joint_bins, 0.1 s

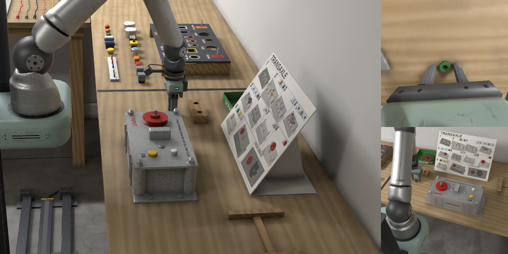R joints -9 40 13 114 -18 28 35, 478 154 18, 0 0 -100, 0 100 0, 45. Torso joints 576. Camera 173 -1766 957, 17 87 -46, 99 -16 6

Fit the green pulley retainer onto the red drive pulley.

128 129 128 128 128 128 128 103 128
